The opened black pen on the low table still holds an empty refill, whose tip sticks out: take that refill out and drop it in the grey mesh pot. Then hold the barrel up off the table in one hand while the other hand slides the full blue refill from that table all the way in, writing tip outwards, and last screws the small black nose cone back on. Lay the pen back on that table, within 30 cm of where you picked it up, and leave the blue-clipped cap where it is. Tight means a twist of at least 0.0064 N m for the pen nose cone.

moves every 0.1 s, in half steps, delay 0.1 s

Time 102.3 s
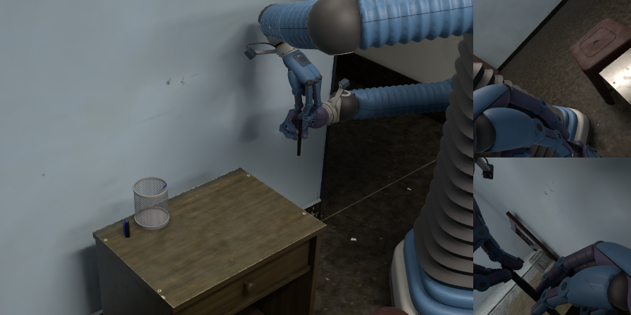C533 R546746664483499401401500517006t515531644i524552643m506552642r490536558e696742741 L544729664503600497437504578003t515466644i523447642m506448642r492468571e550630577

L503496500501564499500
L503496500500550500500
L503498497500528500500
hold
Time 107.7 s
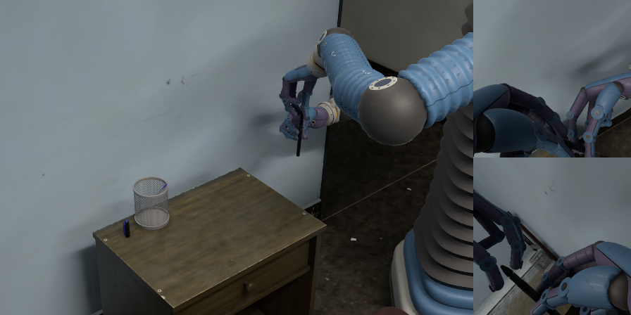C533 R546746663483499401401500517006t514531644i524552642m506552642r490536558e696742741 L545729662503600498584496446016t514473644i523442643m506442642r492468571e570654528

L503498506497424503500
L503498506497426503500e489546561
L506500503496434502500
L503498503496444502500e482518554
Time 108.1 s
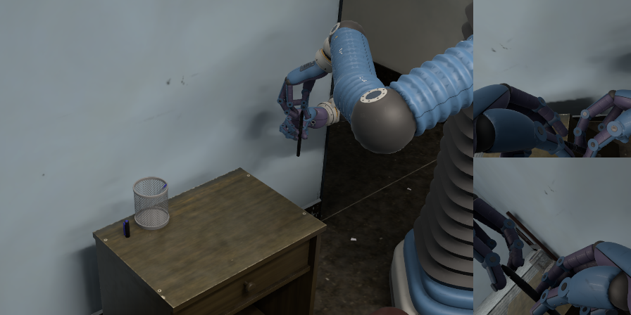C533 R546746663483499401401500517006t515531644i524552642m506552642r490536558e696742740 L546729663502600499600497494016t514473644i523442643m506442642r492468571e569664538

L501496501496462502500
hold
hold
hold
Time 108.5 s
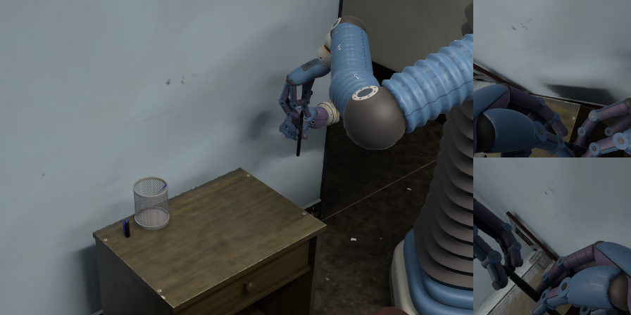C533 R546746664483499401401500517006t515531644i524552642m506552642r490536558e696742741 L546729663502600497599498511016t514473644i523442643m506442642r492468571e567665543

Lt501497500i500501500m500501500
hold
L503498500t501497500
Lt500498500i500501500m500501500
Li500501500m500501500
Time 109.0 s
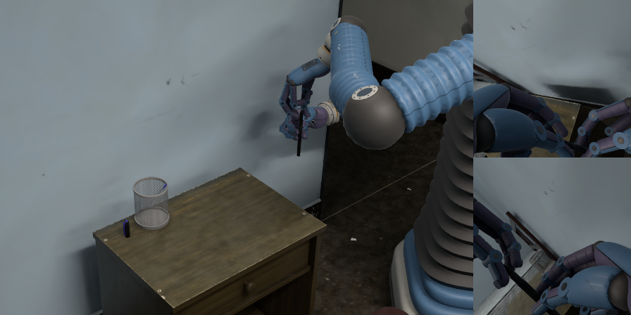C533 R546746664483499401401500517006t515531644i524552642m506552642r490536558e696742741 L546729663502600497599498511012t514470644i523443643m506443642r492468571e567665544

Li500501500m500501500
Li500501500m500501500
Li500501500m500501500
Li500501500m500501500
Li500501500m500501500
Li500501500m500501500
Li500501500m500501500
Li500501500m500501500
Lt501496500i500502500m500501500
Ri498491496 Lm500501500
Li500502500m500502500
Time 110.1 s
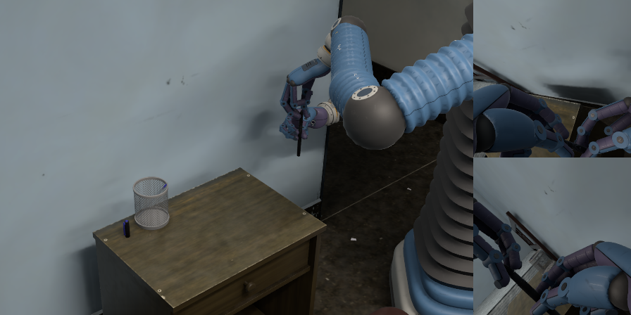C533 R545746664483499401401500517006t515531644i524552642m506552642r490536558e696742741 L546729663502600497599498511007t514468644i523446643m506446642r492468571e567665543

Lt500497500i500502499
Li500503499
Lt500498500
Li499502499
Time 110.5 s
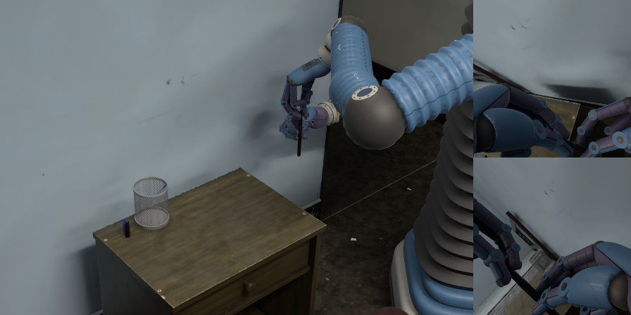C533 R545746664483499401401500517006t515531644i524552642m506552642r490536558e696742741 L546729663502600497599498511004t515466644i524447642m506447642r492468571e567665543

hold
Lt501499499
hold
hold
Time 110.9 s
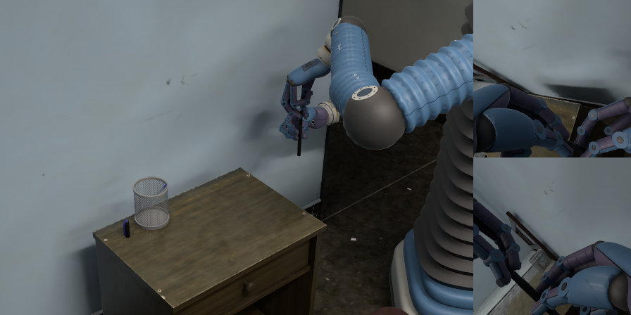C533 R546746664483499401401500517006t515531644i524552642m506552642r490536558e696742741 L546729663502600497599498511005t515467644i523447642m506448642r492468571e567665543

hold
L501496499500518500500
L501496499501538499500e503474467
L501496496501556499500
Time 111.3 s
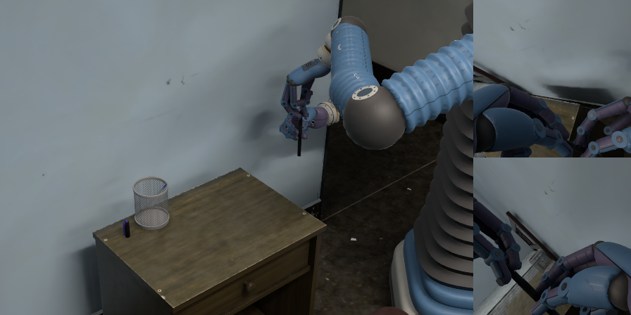C533 R545746664483499401401500517006t515531644i524552642m506552642r490536558e696742741 L546729663502600497600498503004t515466644i523447642m506448642r492468571e567662540

L501496496503566497500e508456447
L501498496503574497500
L498496496503576497500e508450450
L500498497503576497500
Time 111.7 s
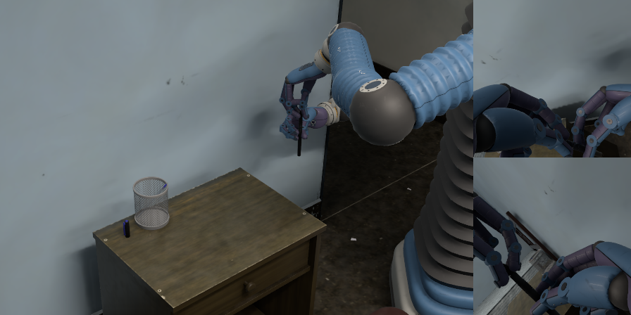C533 R546746663483499401401500517006t515531644i524552642m506552642r490536558e696742740 L546729662502600496590496456004t515466644i523447642m506448642r492468571e568653530

L499496499503576497500e499442466
L500498497503576497500
L499496499503574497500
L499496499504570496500e480422506
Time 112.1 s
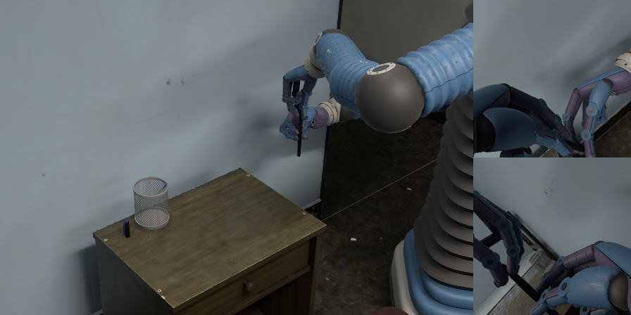C533 R546746663483499401401500517006t515531644i524552642m506552642r490536558e696742740 L545729662502600496560496420004t515466644i523447642m506448642r492468571e568644526

L496496499503568497500
L496496499503564497500e471416534
L497496500501558496500
L496496502500556497500e484478529
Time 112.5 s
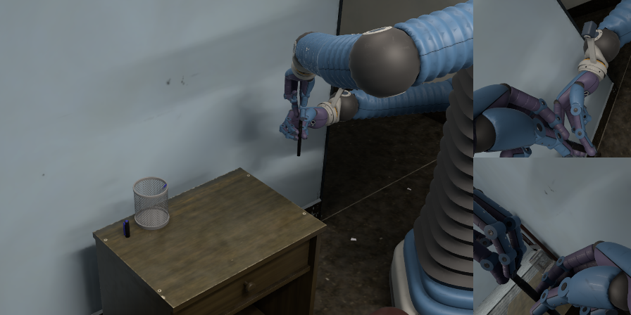C533 R545746663483499401401500517006t515531644i524552642m506552642r490536558e696742740 L545729661502600497510497401004t515466644i523447642m506448642r492468571e562625530

L499496501501558499500e489510523
L499496501503562497500
L499496501503566497500e495552523
L499496501503570497500
